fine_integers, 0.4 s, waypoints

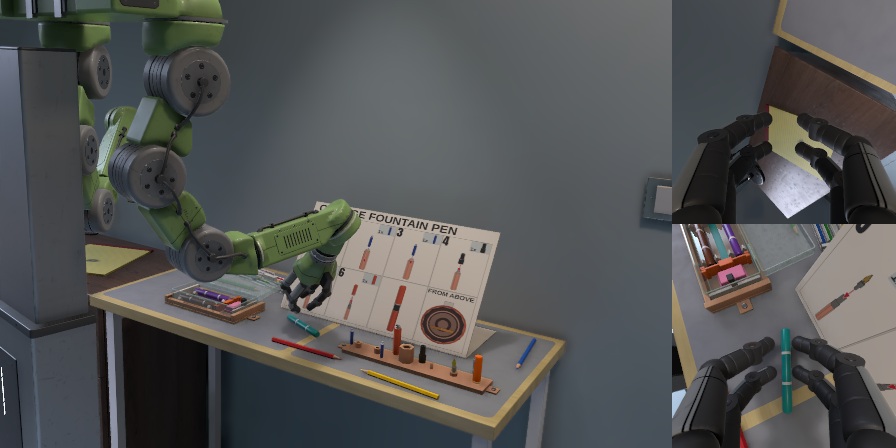R 432 -117 65, 11 52 -84, 98 -20 0, 17, tips 18 -17 146, 18 16 147, -18 17 147, -18 -16 146. L 391 483 218, 41 38 -83, -69 -46 -56, 25, tips 18 21 147, 18 -20 147, -18 -21 147, -18 21 147. Base. Camera -573 -1180 598, 70 67 -23, 70 -72 4
43223,-11680,6545,-21033,-17268,-6135,1750,1842,-1700,14625,1842,1650,14690,-1842,1684,14669,-1842,-1641,14642,39106,48343,21771,-22788,11817,-2691,2545,1843,2098,14670,1842,-2047,14670,-1842,-2090,14660,-1842,2100,14657,0,0,0

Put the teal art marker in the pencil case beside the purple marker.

43607,-11452,4964,-21037,-17266,-6128,2733,1842,-2200,14625,1842,2150,14690,-1842,2184,14669,-1842,-2241,14642,39139,48324,21769,-22798,11819,-2697,2537,1843,2097,14675,1842,-2080,14679,-1842,-2070,14692,-1842,2059,14668,-6,-4,1
